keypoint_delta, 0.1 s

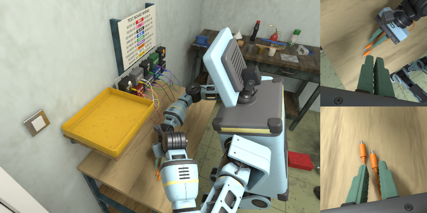R -4 947 558, -19 70 -68, -97 -1 26, 17. L 15 705 485, -17 90 41, 92 0 39, 4. Base. Camera 981, 0 66 75, 100 -1 0

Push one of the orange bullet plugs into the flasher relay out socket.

R497511490500500500500500500 L500500500504500502496500499 B500500500
